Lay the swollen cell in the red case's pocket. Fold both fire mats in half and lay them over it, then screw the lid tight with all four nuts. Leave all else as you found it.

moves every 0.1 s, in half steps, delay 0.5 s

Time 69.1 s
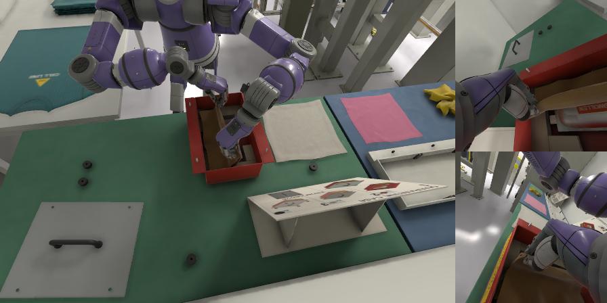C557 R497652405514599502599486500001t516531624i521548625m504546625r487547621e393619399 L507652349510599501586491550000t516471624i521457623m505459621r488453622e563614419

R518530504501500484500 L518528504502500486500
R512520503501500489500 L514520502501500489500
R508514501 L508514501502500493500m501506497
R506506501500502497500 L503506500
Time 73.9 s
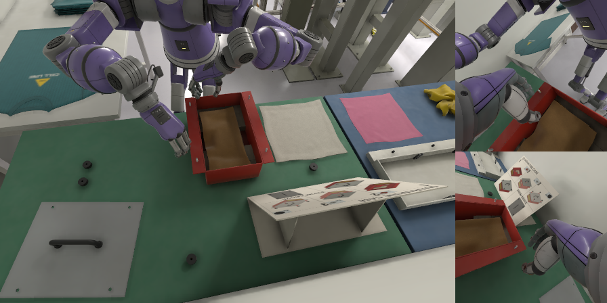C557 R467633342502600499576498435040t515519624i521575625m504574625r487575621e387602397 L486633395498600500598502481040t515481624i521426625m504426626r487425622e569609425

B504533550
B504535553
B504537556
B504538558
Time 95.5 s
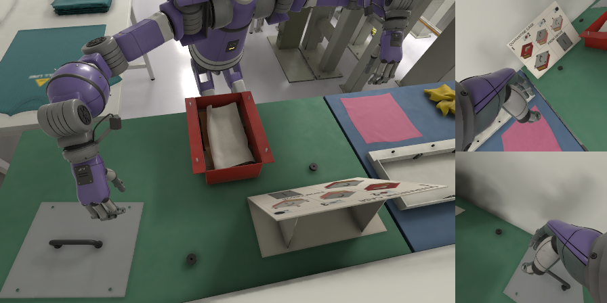C557 R435633298514599502513500401040t515519624i521575626m504575625r487574622e415600393 L629622408499600500501500600040t515481625i521426625m504425625r488425621e634599502

B501498499
B504493496
B508486492
L496500495502500499500 B512478488
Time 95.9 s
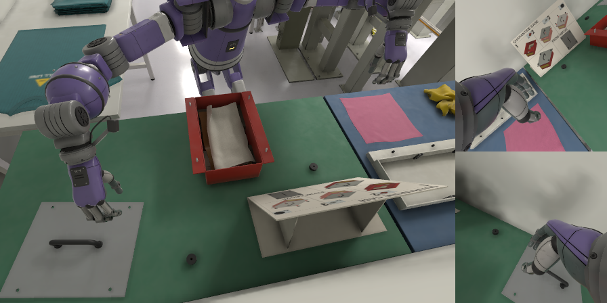C557 R434633298514599502511500401040t515519624i521575626m504575625r487574622e416600393 L631622408499600500500500600040t515481625i521426625m504425625r488425621e634599502

B515471485
B517468483
B519466482
B518466482
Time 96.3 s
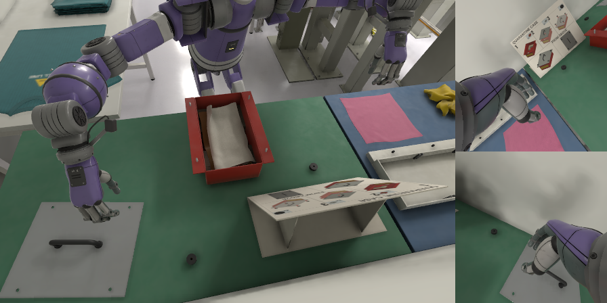C557 R432632297514599501511500401040t515519624i521575626m504575625r487574622e414600392 L629622406499600500500500600040t515481625i521426625m504425625r488425621e633599500

B517468483
B515472485
B512478488
B508484491
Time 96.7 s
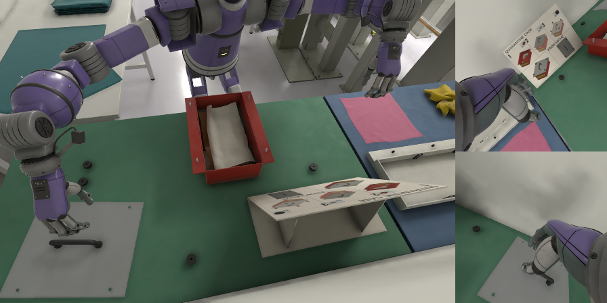C557 R415633289514599501506500400040t515519624i521575626m504575625r487574622e403600386 L617622389500600500505500600040t515481625i521426625m504425625r488425621e626599485

B504492495
hold
hold
hold
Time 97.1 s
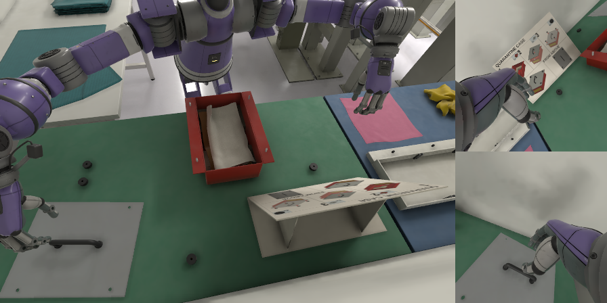C557 R397633282514599500501500400040t515519624i521575626m504575625r487574622e389600379 L603622372500600500509500600040t515481625i521426625m504425625r488425621e617599467

hold
L499500498
hold
hold
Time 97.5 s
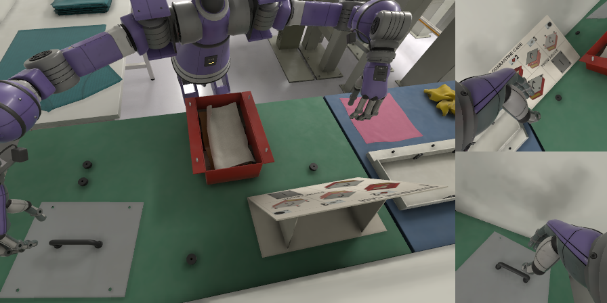C557 R393633281514599500500500400040t515519624i521575626m504575625r487574622e385600377 L600622369500600500511500599040t515481625i521426625m504425625r488425621e613599461

R500510500t500499500r500501500
R500524500
R500542500r500501500 L498500501
R500556500
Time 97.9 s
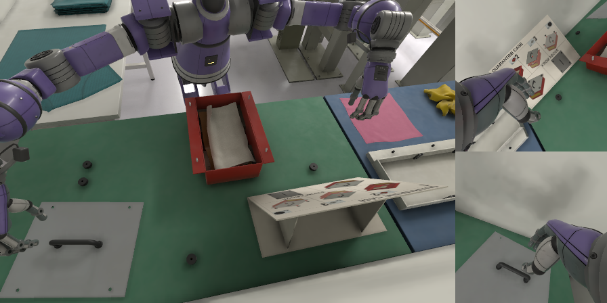C557 R393633281514599500500500400040t515519624i521575626m504575625r487574622e385600377 L600622368500600500511500599040t515481625i521426625m504425625r488425621e613599461

R500572500
R500584500 L500498500
R500582500
R500566500
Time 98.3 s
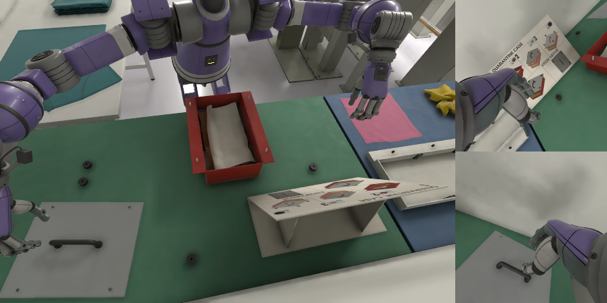C557 R393636281514599500500500400041t515519624i521575626m504575625r487575622e385600378 L600622368500600500511500599040t515481625i521426625m504425625r488425621e613599461

R500546500
R500532500
R500516500
hold
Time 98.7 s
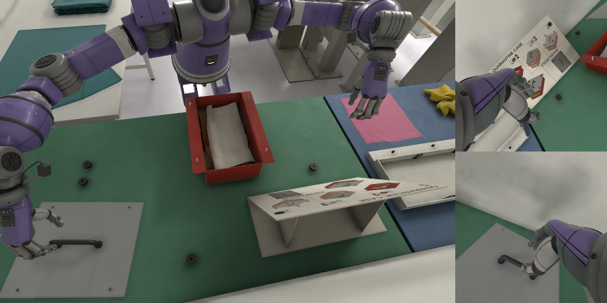C557 R393652281514599500500500400041t515519624i521575626m504575625r487576622e384604379 L600622369500600500511500599040t515481625i521426625m504425625r488425621e613599461

hold
R500508500
R499518498
R499534498
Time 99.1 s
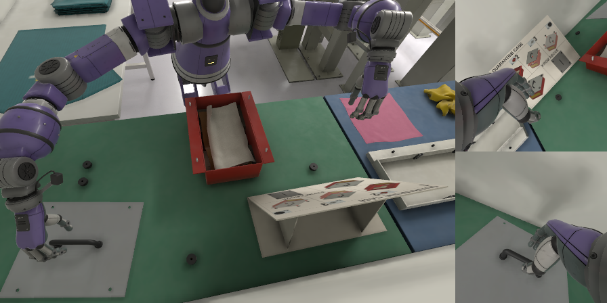C557 R393661281514599500500500400041t515519624i521575626m504575625r487576622e385608379 L600622369500600500511500599040t515481625i521426625m504425625r488425621e613599461

R500544500
R501544502
R500536500
R500526500
R500516500
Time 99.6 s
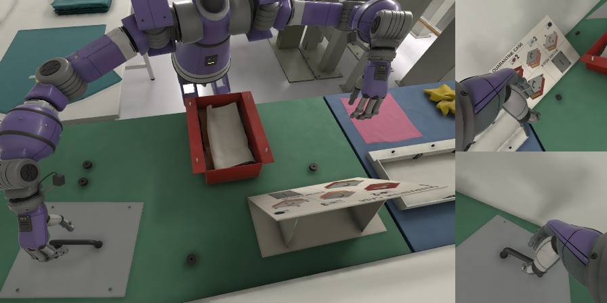C557 R393663280514599500500500400041t515519624i521575626m504575625r487576622e385609378 L600622369500600500511500599040t515481625i521426625m504425625r488425621e613599461

R500506500
hold
hold
hold
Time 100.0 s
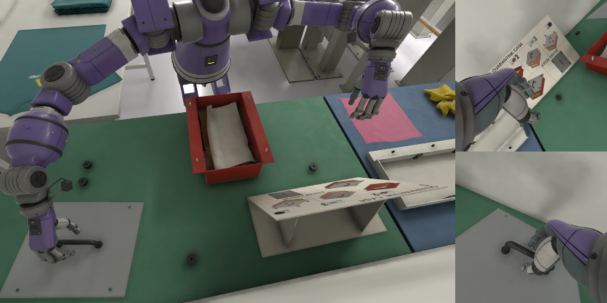C557 R393671280514599500500500400041t515519624i521575626m504575625r487576622e386612378 L600622369500600500511500599040t515481625i521426625m504425625r488425621e613599461

Rt500505500i500494500m500496501r500494500
hold
Rt500505500i500494500m500495500r500494500
Rt500504500i500494500m500494500r500494500
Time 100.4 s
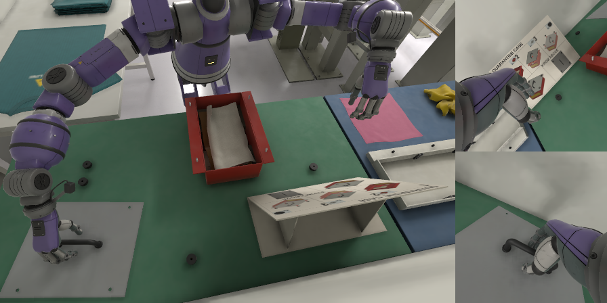C557 R393673280514599500500500400041t515519624i521575626m504575625r487576622e387613378 L600622369500600500511500599040t515481625i521426625m504425625r488425621e613599461

Rt500504500i500494500m500494500r500494500
Rt500504500i500494500m500494500r500494500
Rt500504500i500494500m500494500r500494500
Rt500505500i500494500m500494500r500494500
Rt500505500i500493500m500494500r500494500
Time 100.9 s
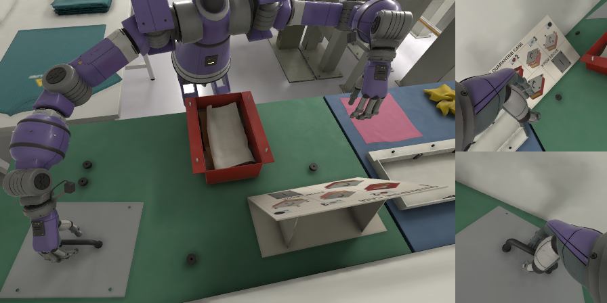C557 R393673280514599500500500400029t515524624i521567626m504569626r487568622e387613378 L600622369500600500511500599040t515481625i521426625m504425625r488425621e613599461

Rt500505500i500493500m500494500r500494500
Rt500505500i500493499m500494499r500494500
Rt500505500i500497499m500494499r500495499
Rt500505500m500495500
